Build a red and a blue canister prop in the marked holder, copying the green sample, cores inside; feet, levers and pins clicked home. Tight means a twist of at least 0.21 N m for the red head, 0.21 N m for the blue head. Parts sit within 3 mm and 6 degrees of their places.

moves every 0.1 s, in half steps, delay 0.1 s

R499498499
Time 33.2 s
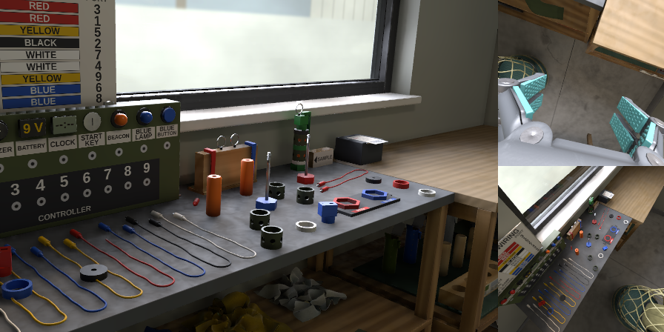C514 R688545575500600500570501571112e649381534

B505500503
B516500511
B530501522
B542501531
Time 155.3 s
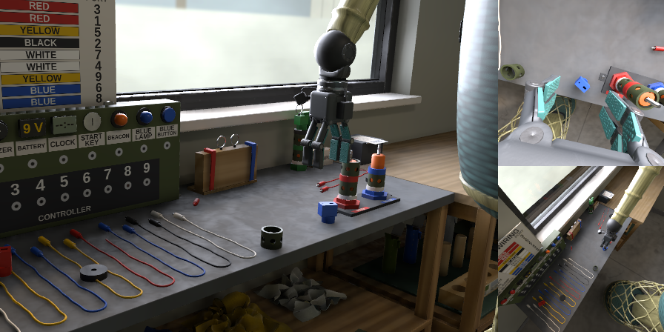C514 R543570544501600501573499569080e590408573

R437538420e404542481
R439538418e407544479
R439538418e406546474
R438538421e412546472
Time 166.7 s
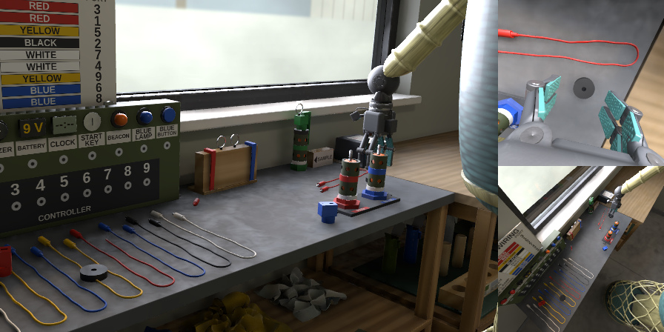C514 R594590636500600500573500569061e658441590

R501536504
R501538504
R501532502
R502524503e500518503
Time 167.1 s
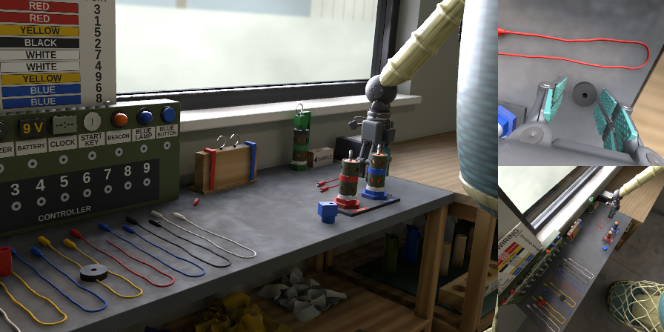C514 R593598637500600500573500569060e654446592

R503512500
hold
hold
R496496495
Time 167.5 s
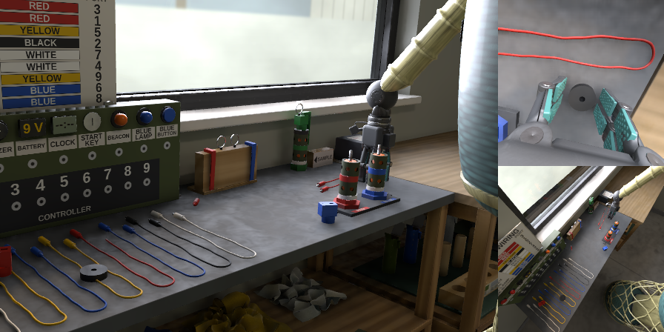C514 R594600637500600499573500569060e654448592

hold
hold
hold
R499496496
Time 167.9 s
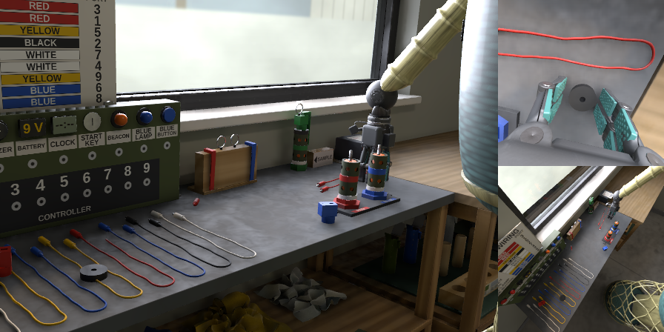C514 R594600637500600500573500569060e654447592

R500496497
hold
hold
R499500498500500500460
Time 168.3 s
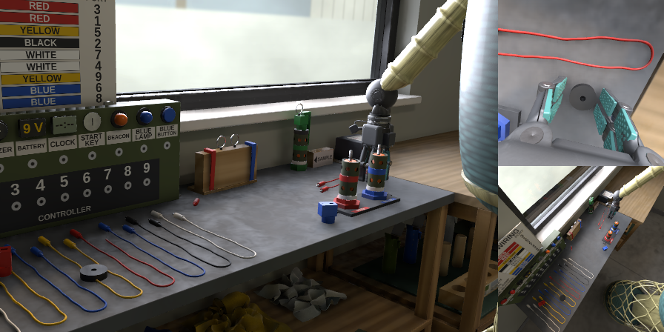C514 R594599637500600500573500569060e654446592

R499502498500500500460
R502502499500500500460
R502502499500500500490
R502500499500500500490
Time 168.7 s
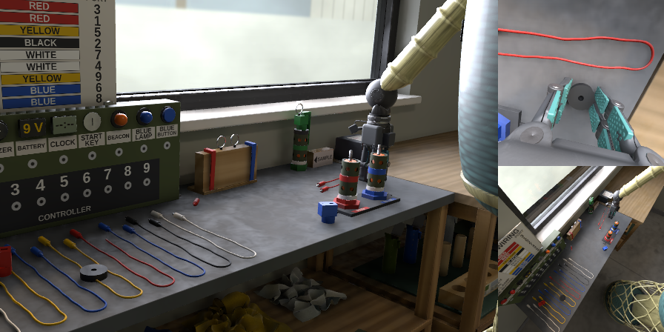C514 R594599637500600500573500569042e654447592

R502488499500500500490
R499468498
R497448487
R495434471e532454483
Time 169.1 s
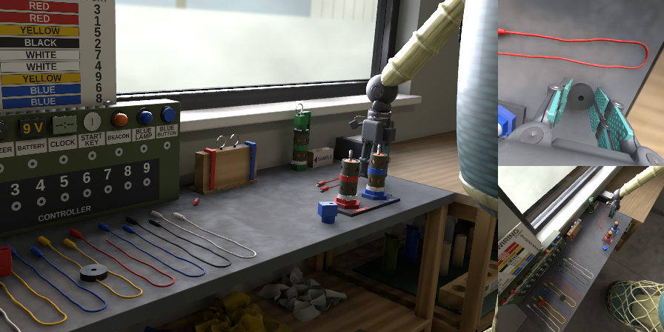C514 R593593636500600500573500569042e657443590

R490430452e532448480
R485428435
R482426428
R482424428e513434475
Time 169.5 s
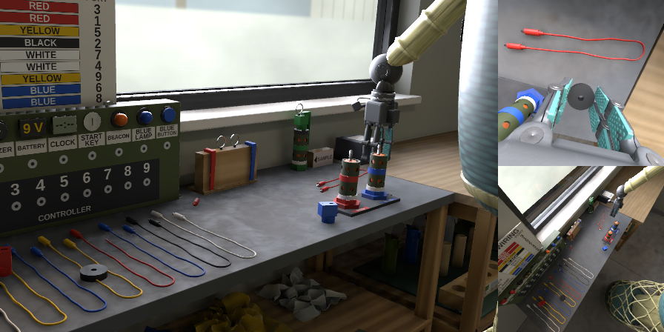C514 R592578624500600501573500569042e662429586

R481426426
R483428427
R483438430e506448475
R484452434e507462479
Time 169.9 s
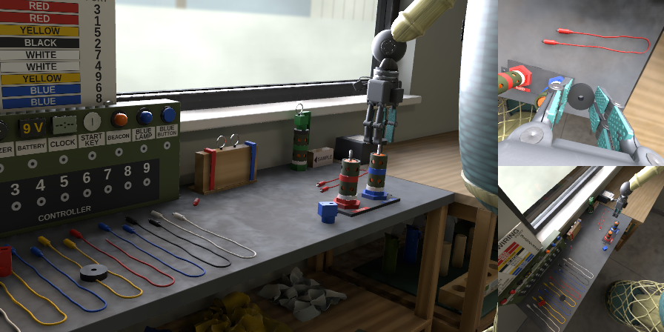C514 R589563610500600501573500569042e662414579

R485472435e497472487
R486488437e487478493
R491500449
R496504465
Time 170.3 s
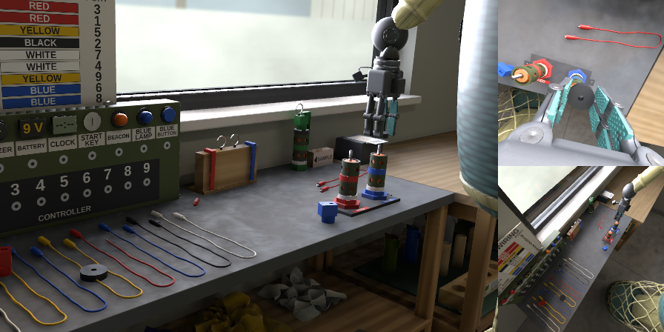C514 R586559596501600501572499569042e659408577

R497504480
hold
hold
hold
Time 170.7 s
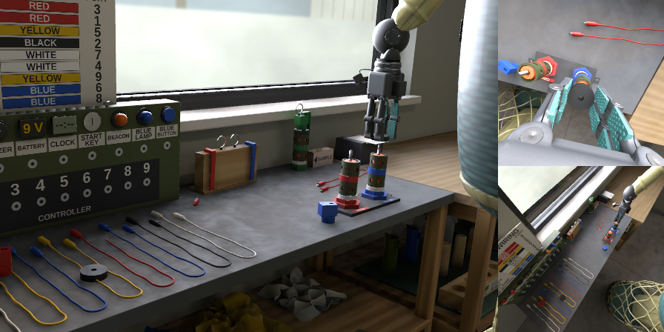C514 R585559594500600500573500569042e658408577

hold
hold
hold
R500498497
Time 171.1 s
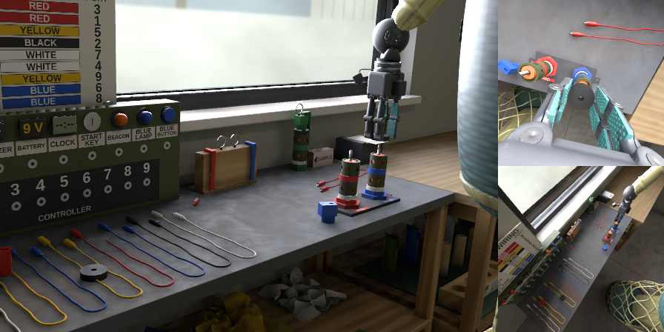C514 R585559594500600500573500569042e658408577

hold
hold
hold
hold
R500500500
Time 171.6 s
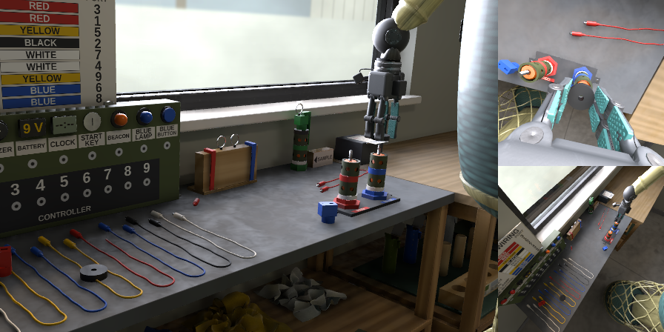C514 R585559594500600500573500569042e658407577

R501502502
R501502502
R501500502
hold
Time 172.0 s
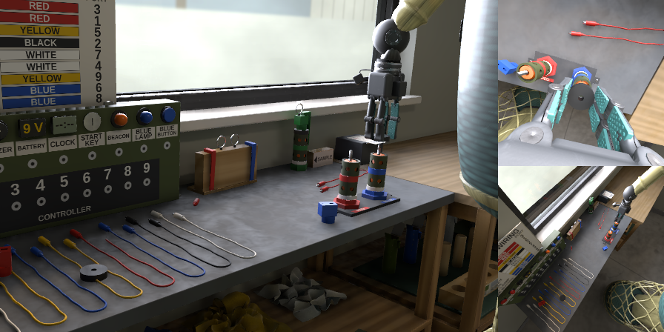C514 R586560594500600500573500569042e658408577

hold
R499500498
R500508500
R502514503
R502514503e503514508
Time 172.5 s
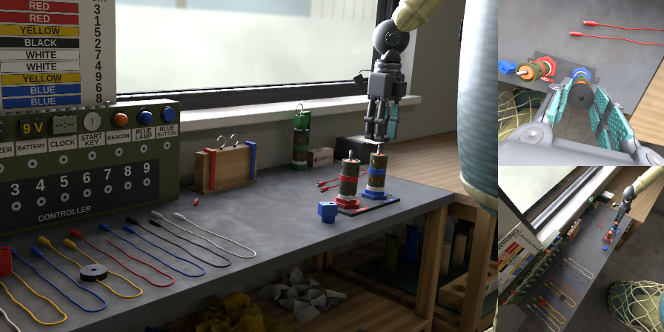C514 R586561594501600500573500569042e658409578

R501512502
R500510500
R499510498
hold
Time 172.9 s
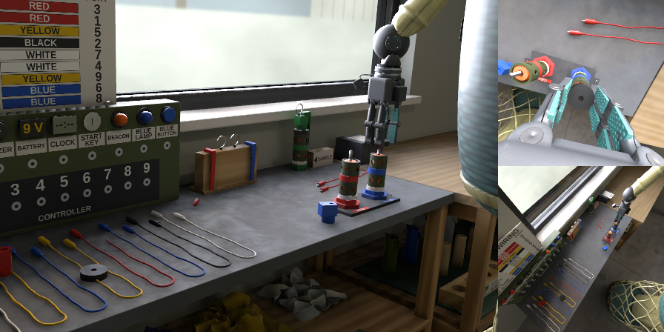C514 R586563595500600500572500569042e658410579

hold
R499500498
R499488498
R499480498
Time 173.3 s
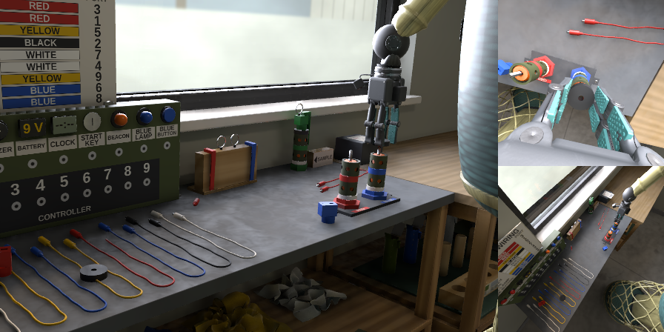C514 R586563595500600500573500569042e658409578

R500478497
R500486497
hold
hold
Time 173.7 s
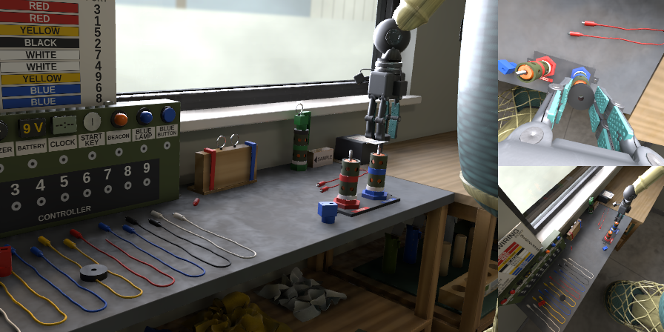C514 R586559595500600500573500569042e659408577

hold
hold
hold
hold
